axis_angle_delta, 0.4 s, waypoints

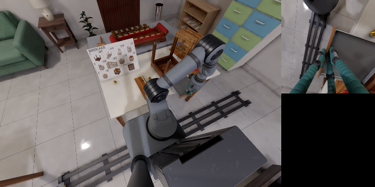R 229 -416 47, -1 0 -100, 48 88 -1, 18. Base. Camera 1 142 802, 45 -20 -87, -41 -91 0

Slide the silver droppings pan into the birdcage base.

position: 13.3 0.5 0.0; rotation: 0.17 0.86 0.48 0.4; gripper: 0.0
base: 0.0 0.0 0.0
